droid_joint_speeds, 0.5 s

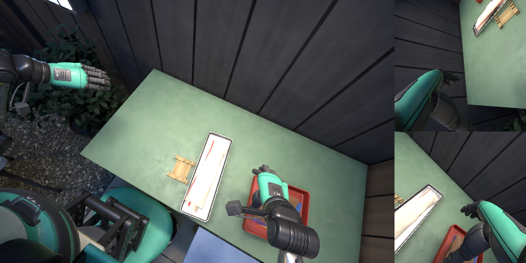R joints 105 110 -97 119 89 -57 0, 391 -448 1015, -1 0 -100, 99 17 -1, 96, tips 15 -12 123, 21 106 124, 4 106 126, -13 107 122, -27 102 104. L joints 23 33 -4 134 -133 92 145, 452 195 1040, 44 23 -87, -47 88 0, 96, tips 15 12 123, 21 -106 124, 4 -106 126, -13 -107 121, -28 -105 102. Torso joints 286. Base. Camera 238 -305 1560, 41 15 -90, 45 -89 5

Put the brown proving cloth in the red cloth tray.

[-0.01, 0.10, 0.10, 0.29, -0.07, -0.08, 0.21, 0.00, 0.000, 0.000, 0.000, 0.000, 0.000, 0.000, 0.000, 0.000, 0.000, 0.000, 0.000, 0.000, 0.000, 0.000, 0.000, 0.00, 0.00, 0.01, 0.02, 0.01, 0.01, 0.01, 0.00, 0.000, 0.000, 0.000, 0.000, 0.000, 0.000, 0.000, 0.000, 0.000, 0.000, 0.000, 0.000, 0.000, 0.000, 0.000, 0.000, 0.000, 0.000, 0.000]
